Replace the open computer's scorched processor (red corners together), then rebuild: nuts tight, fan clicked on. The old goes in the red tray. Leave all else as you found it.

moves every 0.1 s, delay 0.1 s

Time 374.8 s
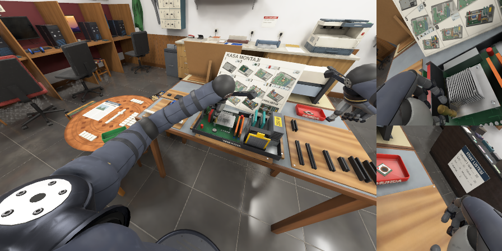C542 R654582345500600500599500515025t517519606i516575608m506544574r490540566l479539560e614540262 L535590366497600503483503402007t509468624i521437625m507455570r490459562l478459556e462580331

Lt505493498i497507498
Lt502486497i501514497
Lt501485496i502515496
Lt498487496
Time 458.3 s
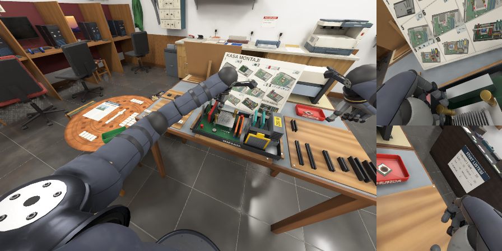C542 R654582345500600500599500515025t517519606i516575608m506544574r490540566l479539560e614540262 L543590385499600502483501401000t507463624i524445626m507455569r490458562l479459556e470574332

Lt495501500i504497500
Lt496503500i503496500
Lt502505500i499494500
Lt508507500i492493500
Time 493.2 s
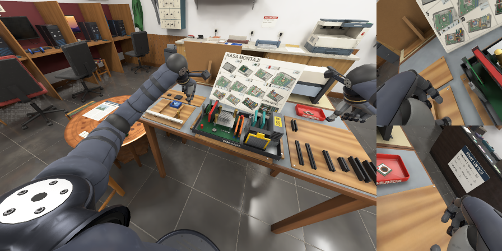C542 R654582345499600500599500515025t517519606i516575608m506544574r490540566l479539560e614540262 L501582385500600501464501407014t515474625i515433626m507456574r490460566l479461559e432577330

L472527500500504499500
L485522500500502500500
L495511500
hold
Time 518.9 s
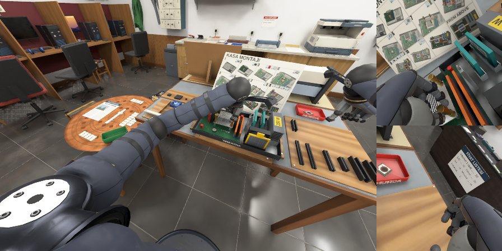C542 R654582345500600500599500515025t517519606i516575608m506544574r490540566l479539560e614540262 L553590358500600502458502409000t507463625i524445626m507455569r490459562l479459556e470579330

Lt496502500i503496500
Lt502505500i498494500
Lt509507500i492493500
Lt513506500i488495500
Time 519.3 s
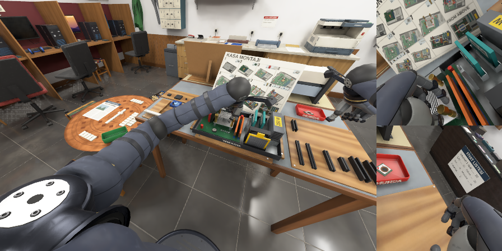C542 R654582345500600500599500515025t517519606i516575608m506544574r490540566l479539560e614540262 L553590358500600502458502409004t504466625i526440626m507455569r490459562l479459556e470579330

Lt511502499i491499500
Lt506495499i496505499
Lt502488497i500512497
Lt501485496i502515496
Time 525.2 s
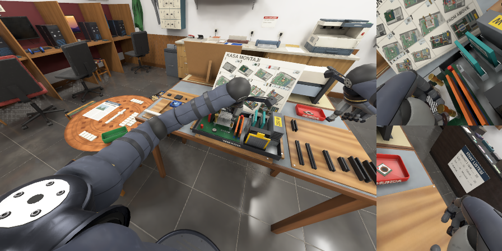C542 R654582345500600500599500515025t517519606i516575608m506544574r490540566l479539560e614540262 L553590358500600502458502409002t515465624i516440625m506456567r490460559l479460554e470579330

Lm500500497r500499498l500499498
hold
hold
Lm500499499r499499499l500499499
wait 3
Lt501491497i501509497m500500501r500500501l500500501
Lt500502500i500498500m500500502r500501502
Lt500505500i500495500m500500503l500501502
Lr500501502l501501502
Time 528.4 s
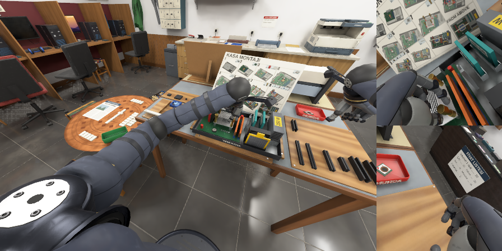C542 R654582345500600500599500515025t517519606i516575608m506544574r490540566l479539560e614540262 L553590358500600502458502409000t502463625i528442625m507456570r490459562l478459556e470579330

Lt512505500i488495500
Lt509501499i492500500
Lt505493498i497507499
Lt502487497i501514497
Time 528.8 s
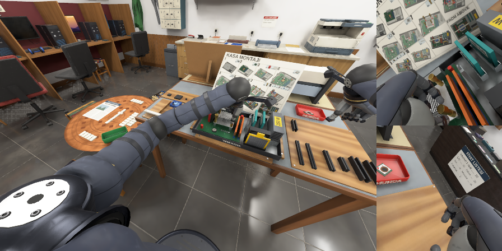C542 R654582345500600500599500515025t517519606i516575608m506544574r490540566l479539560e614540262 L553590358500600502458502409009t514469625i516436625m507456570r490459562l478459556e470579330

Lt501485496i502515496
Lt498486497
Li502513496
Lt498486496i503514495
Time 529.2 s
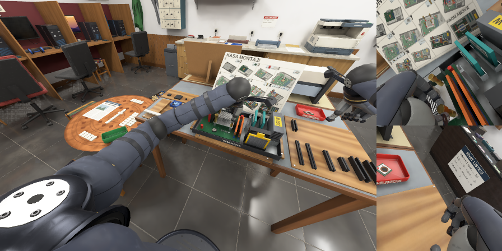C542 R654582345500600500599500515025t517519606i516575608m506544574r490540566l479539560e614540262 L553590358500600502458502409003t515466624i516440625m507456570r490459562l478459556e470579330

Lt499485496i504514495
Lt499485496
Lt500484496i503515495
Lt501484496
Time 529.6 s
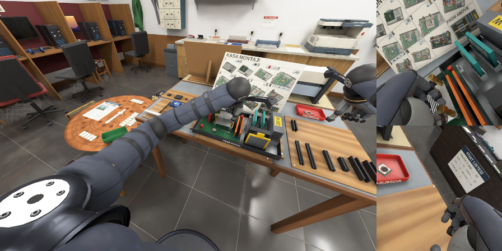C542 R654582345500600500599500515025t517519606i516575608m506544574r490540566l479539560e614540262 L553590358500600502458502409001t511465625i520441625m507456570r490459562l478459556e470579330

Lt502484497
Li499514496
Lt496498500i503501500
Lt495501500i506499500
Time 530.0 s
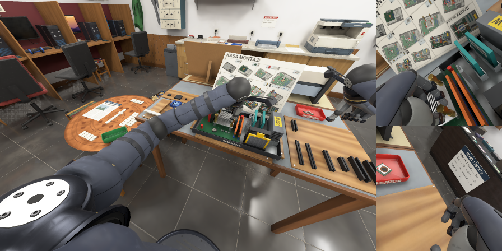C542 R654582345500600500599500515025t517519606i516575608m506544574r490540566l479539560e614540262 L553590358500600502458502409000t507462625i523444625m507456570r490459562l478459556e470579330

Lt496502499i504497499
Lt501505500i499495500
Lt508507500i493493500
Lt512507500i488494500
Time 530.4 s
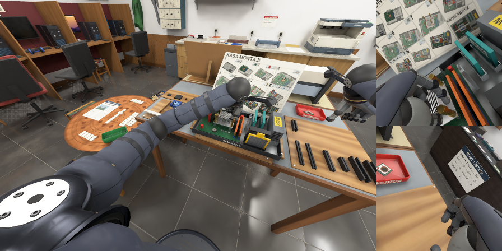C542 R654582345500600500599500515025t517519606i516575608m506544574r490540566l479539560e614540262 L553590358500600502458502409000t502464624i528441625m507456570r490459562l478459556e470579330

Lt511503500i490497500
Lt507496499i495504499
Lt503489498i499511498
Lt502484496i502515496
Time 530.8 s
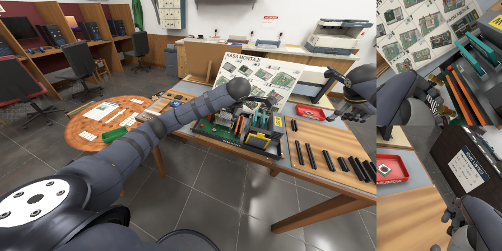C542 R654582345500600500599500515025t517519606i516575608m506544574r490540566l479539560e614540262 L553590358500600502458502409008t515469625i516437625m507456570r490459562l478459556e470579330

Lt498486496i502514496
hold
Lt498486496i503513496
Lt498485496i503514496
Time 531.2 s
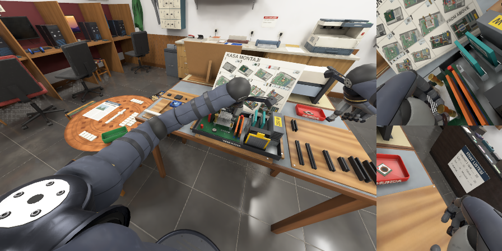C542 R654582345500600500599500515025t517519606i516575608m506544574r490540566l479539560e614540262 L553590358500600502458502409003t515466624i516440625m507456570r490459562l478459556e470579330

Li503514496
Lt499484496i503514495
Lt500483496
Li501514495
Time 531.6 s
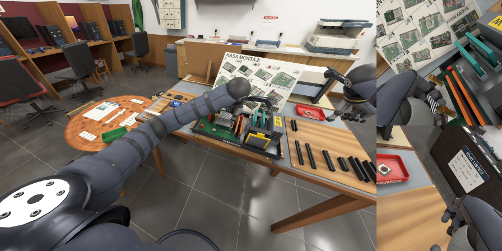C542 R654582345500600500599500515025t517519606i516575608m506544574r490540566l479539560e614540262 L553590358500600502458502409001t511465625i520441625m507456570r490459562l478459556e470579330

Li500514495
Lt497497500i503502500
Lt495500500i505499500
Lt495501500i504497500
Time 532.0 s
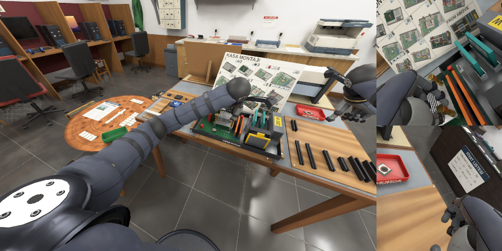C542 R654582345500600500599500515025t517519606i516575608m506544574r490540566l479539560e614540262 L553590358500600502458502409000t506462625i525445625m507456570r490459562l478459556e470579330

Lt499503499i501495500
Lt506506500i495494500
Lt511507500i489494500
Lt512505500i488496500
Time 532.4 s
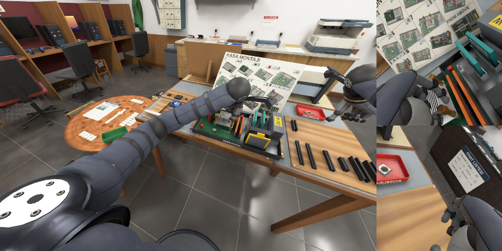C542 R654582345500600500599500515025t517519606i516575608m506544574r490540566l479539560e614540262 L553590358500600502458502409002t504465624i527440625m507456570r490459562l478459556e470579330

Lt508500499i493501499
Lt504492498i498508498
Lt502486497i502514497
Lt498485497i502515497
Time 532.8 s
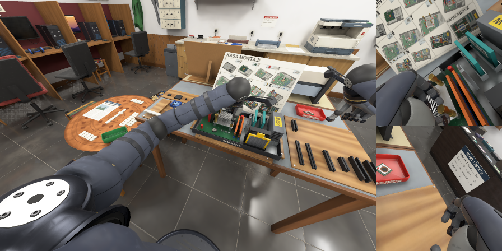C542 R654582345500600500599500515025t517519606i516575608m506544574r490540566l479539560e614540262 L553590358500600502458502409005t515468624i516438624m507456570r490459562l478459556e470579330

hold
Li502513496
Lt499486496i503514495
Lt499485496i504514495
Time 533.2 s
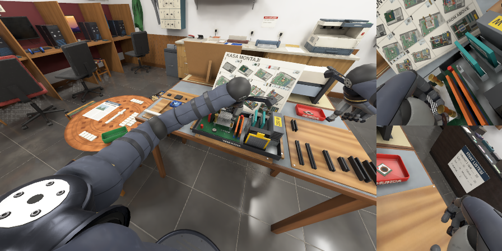C542 R654582345500600500599500515025t517519606i516575608m506544574r490540566l479539560e614540262 L553590358501600502458502409003t514466625i516440625m507456570r490459562l478459556e470579330

Lt499484496
Li503514495
Lt501484496i501514495
Lt502484496i500514495
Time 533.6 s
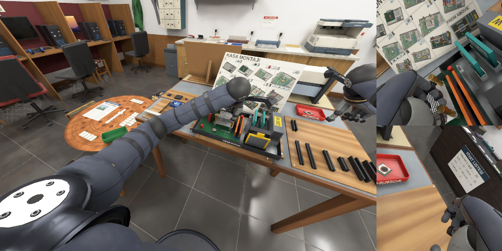C542 R654582345500600500599500515025t517519606i516575608m506544574r490540566l479539560e614540262 L553590358500600502458502409001t509464625i521442625m507456570r490459562l478459556e470579330

Lt497497500i502502500
Lt496499500i504500500
Lt495501500i505498500
Lt498502500i503497500
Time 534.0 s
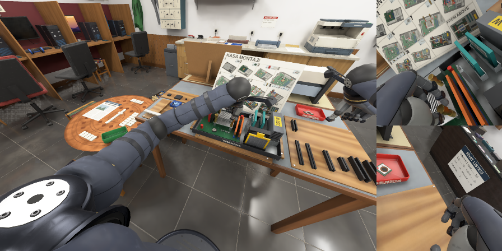C542 R654582345500600500599500515025t517519606i516575608m506544574r490540566l479539560e614540262 L553590358500600502458502409000t505463625i525443625m507456570r490459562l478459556e470579330

Lt503505500i498494500
Lt509507500i491494500
Lt512506500i488495500
Lt510502499i491499499
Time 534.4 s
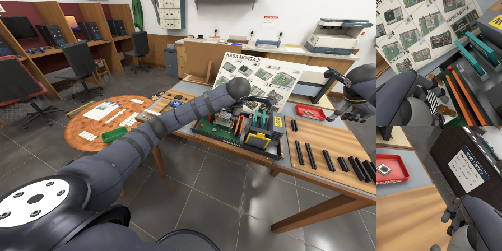C542 R654582345500600500599500515025t517519606i516575608m506544574r490540566l479539560e614540262 L553590358500600502458502409005t506467625i525438625m507456570r490459562l478459556e470579330

Lt506495499i496505499
Lt502487497i500512497
Lt501485497i501515497
Lt498486496i502514496
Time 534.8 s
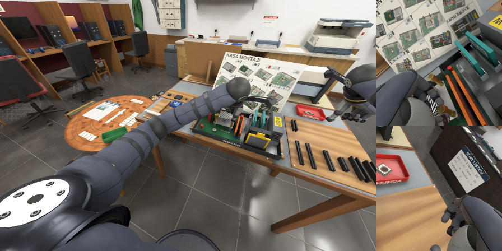C542 R654582345500600500599500515025t517519606i516575608m506544574r490540566l479539560e614540262 L553590358500600502458502409004t516467624i516439625m507456570r490459562l478459556e470579330

hold
Lt498486496
Lt498485496i503514495
Li504514495
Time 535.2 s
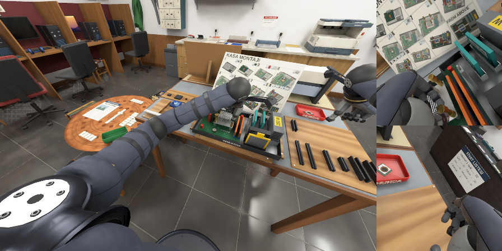C542 R654582345500600500599500515025t517519606i516575608m506544574r490540566l479539560e614540262 L553590358500600502458502409003t514466624i516440625m507456570r490459562l478459556e470579330

Lt499484496
Lt500483496i504515495
hold
Li500514496
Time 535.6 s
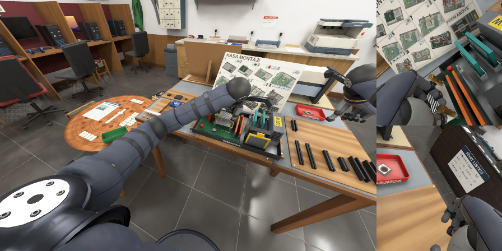C542 R654582345500600500599500515025t517519606i516575608m506544574r490540566l479539560e614540262 L553590358500600502458502409001t510464625i521442625m507456570r490459562l478459556e470579330

Lt496498499i502501500
Lt494500500i504498500
Lt495501500
Lt500504500i500495500
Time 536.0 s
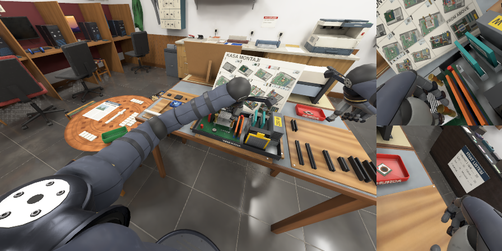C542 R654582345500600500599500515025t517519606i516575608m506544574r490540566l479539560e614540262 L553590358500600502458502409000t504463624i526444625m507456570r490459562l478459556e470579330

Lt507506500i494494500
Lt512507500i489494500
Lt512505500i490496500
Lt508498499i494502499
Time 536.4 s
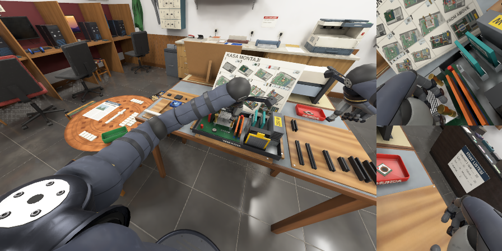C542 R654582345500600500599500515025t517519606i516575608m506544574r490540566l479539560e614540262 L553590358500600502458502409006t508468625i522437625m507456570r490459562l478459556e470579330

Lt504490498i499510498
Lt501484497i501515497
Lt498486497i502514497
Li502513496
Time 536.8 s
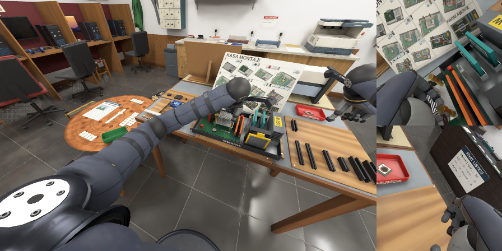C542 R654582345500600500599500515025t517519606i516575608m506544574r490540566l479539560e614540262 L553590358500600502458502409003t516466624i516440625m507456570r490459562l478459556e470579330

Lt498486495i503514495
Lt498486495
Lt498485495i503514495
Lt499484496i503514495
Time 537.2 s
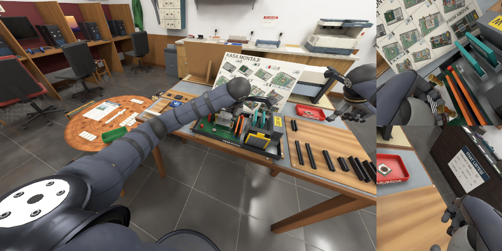C542 R654582345500600500599500515025t517519606i516575608m506544574r490540566l479539560e614540262 L553590358500600502458502409002t514466625i517441625m507456570r490459562l478459556e470579330

hold
Lt501483497i502514496
Li501514496
Lt495496500i503503500
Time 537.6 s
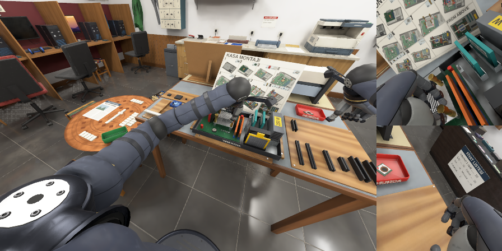C542 R654582345500600500599500515025t517519606i516575608m506544574r490540566l479539560e614540262 L553590358500600502458502409000t509464625i522442625m507456570r490459562l478459556e470579330

Lt494499499i503500499
Lt494500499i504498499
Lt498502499i502496499
Lt504506499i496494500
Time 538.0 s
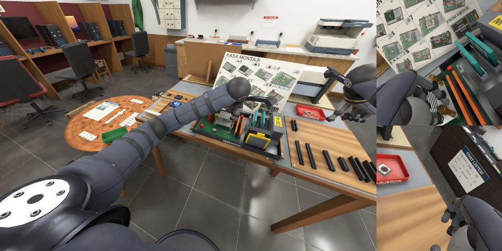C542 R654582345500600500599500515025t517519606i516575608m506544574r490540566l479539560e614540262 L553590358500600502458502409000t503462625i527444625m507456570r490459562l478459556e470579330

Lt510507500i490493501
Lt512506500i488495500
Lt509501500i492500500
Lt505494499i497507499
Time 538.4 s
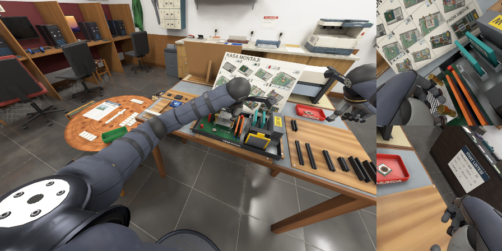C542 R654582345500600500599500515025t517519606i516575608m506544574r490540566l479539560e614540262 L553590358500600502458502409008t511469624i519436625m507456570r490459562l478459556e470579330

Lt502487497i501514497
Lt501485496i502515496
Lt498486497
Li503513496
Lt498486496i503514495
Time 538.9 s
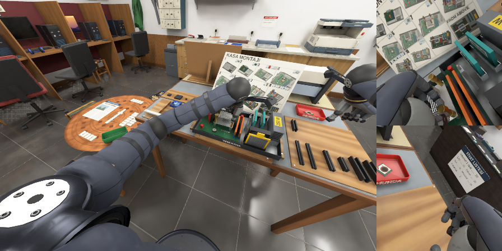C542 R654582345500600500599500515025t517519606i516575608m506544574r490540566l479539560e614540262 L553590358500600502458502409003t515466624i516440625m507456570r490459562l478459556e470579330

Lt498485495i503514495
Lt498485496i503515495
Lt498484496i504515495
hold
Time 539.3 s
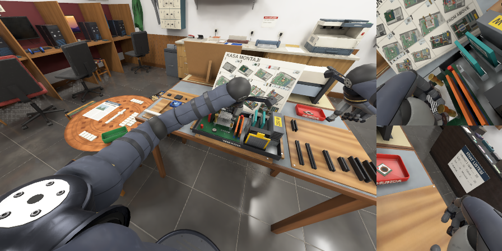C542 R654582345500600500599500515025t517519606i516575608m506544574r490540566l479539560e614540262 L553590358500600502458502409002t514465625i518440625m507456570r490459562l478459556e470579330

Lt499483496i501515495
hold
Lt492497499i503499500
Lt490500499i505497501
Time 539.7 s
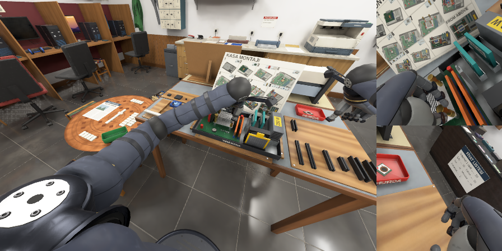C542 R654582346499600500599500515025t517519606i516575608m506544574r490540566l479539560e614540262 L553590358501600502458502409000t511464625i524446625m507456570r490459562l478459556e470579330

Lt492501499i504495501
Lt499503499i499494500
Lt508506500i493493500
Lt512506500i489494500
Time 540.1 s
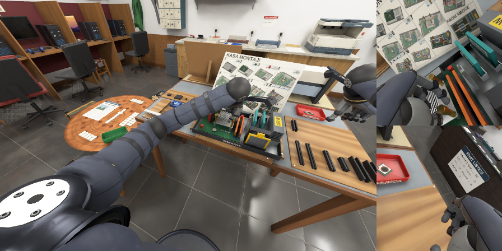C543 R654582345500600500599500515025t517519606i516575608m506544574r490540566l479539560e614540262 L553590358500600502458502409001t503464624i527442625m507456570r490459562l478459556e470579330

Lt511503500i490497500
Lt507497499i495504499
Lt503489498i499511498
Lt502485496i502515496
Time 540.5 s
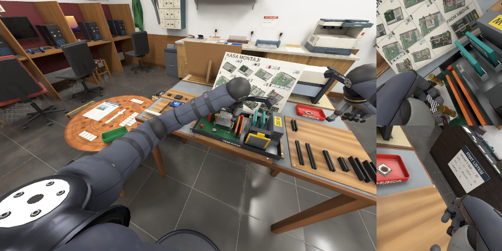C542 R654582345500600500599500515025t517519606i516575608m506544574r490540566l479539560e614540262 L553590358500600502458502409007t515469624i516437625m507456570r490459562l478459556e470579330

Lt498486496i502514496
hold
Lt498486496i503513496
Lt498485496i503514495
Li504514495
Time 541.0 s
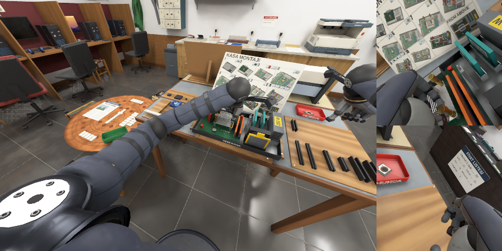C542 R654582345500600500599500515025t517519606i516575608m506544574r490540566l479539560e614540262 L553590358500600502458502409003t515466624i516440625m507456570r490459562l478459556e470579330

Lt498484496
Li503515495
Lt498483496
Li500514496
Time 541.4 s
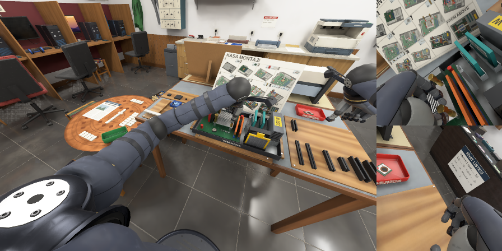C542 R654582345500600500599500515025t517519606i516575608m506544574r490540566l479539560e614540262 L553590358500600502458502409001t513465625i521442625m507456570r490459562l478459556e470579330

Lt500488498i499509498
Lt496494499i501503499
Lt491499499i504497500
Lt491500498i505495500
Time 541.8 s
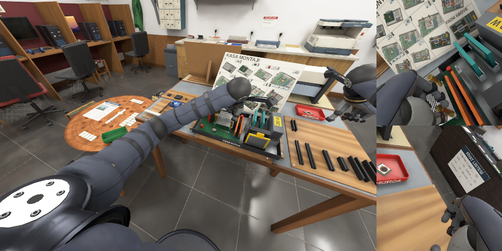C542 R654582346500600500599500515025t517519606i516575608m506544574r490540566l479539560e614540262 L553590358501600502458502409000t511464626i524446625m507456570r490459562l478459556e471579330

Lt495502498i501493500
Lt504505499i495493500
Lt510507500i490494500
Lt511505500i490496500
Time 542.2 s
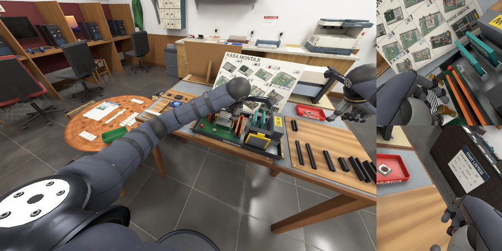C542 R654582345500600500599500515025t517519606i516575608m506544574r490540566l479539560e614540262 L553590358500600502458502409003t504465624i526440625m507456570r490459562l478459556e470579330

Lt500499500i500500501m500500501
Lt503501500i497499501m500501504r500500502l500500501
Lt502501500i497500500l500500502
L500498500t504506500i496496500r500500502
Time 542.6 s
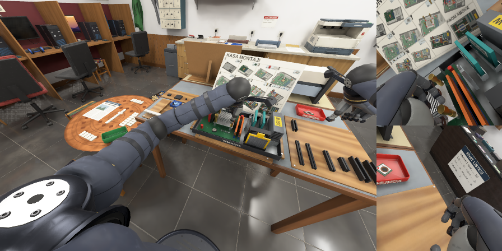C542 R654582345500600500599500515025t517519606i516575608m506544574r490540566l479539560e614540262 L553590358500600502458502409007t511468624i520436626m507456571r490459563l478459556e470579330

L500490500t502506500i498495500r500500502
L499481501l500501501
L491477507
L481477514
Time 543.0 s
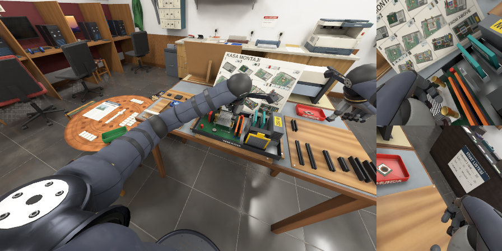C542 R654582345500600500599500515025t517519606i516575608m506544574r490540566l479539560e614540262 L553586358500600502458502409015t515475624i515432626m507457574r490459565l478459558e471577331

L470482524l501501500
L464489530
L461494533l501501501e468494506
L460498533
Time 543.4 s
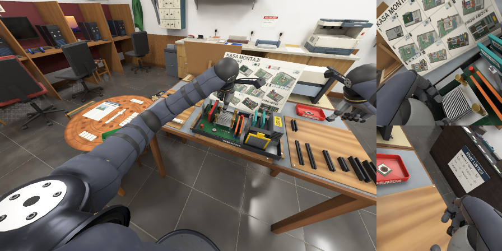C542 R654582345500600500599500515025t517519606i516575608m506544574r490540566l479539560e614540262 L542578368500600502458502409016t515475624i515431626m507457574r490459566l478460559e463573333

L459500532
L460503532499500500500
L460505532
L461506532
